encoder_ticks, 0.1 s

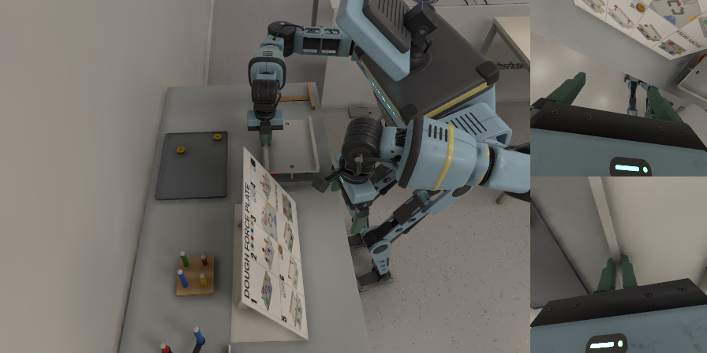R joints 119 25 -87 96 -88 93 -7, 509 -86 88, -1 1 -100, -98 21 1, 12. L joints 10 131 33 104 130 -89 32, 435 348 288, 0 0 -100, 0 -100 0, 110. Torso joints 390. Base. Camera 730 787 1006, -15 -61 -77, -97 25 -1
3407,2335,1053,3137,1049,3101,1967,12,2164,3539,2425,3231,3524,1038,2413,110,390,0,0,2048

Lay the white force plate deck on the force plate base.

3397,2335,1050,3134,1046,3096,1965,0,2164,3539,2425,3231,3524,1038,2413,110,390,0,0,2048
